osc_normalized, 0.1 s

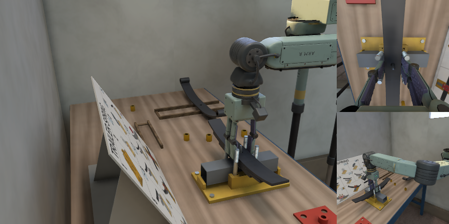R 653 352 101, 1 -1 -100, 100 1 1, 41. Base. Camera 1019 1007 515, -24 -89 -39, -96 27 -3

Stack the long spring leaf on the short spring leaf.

[0.000, 0.000, -0.006, 0.000, 0.000, 0.000, 0.10, 0.000, 0.000, 0.000]
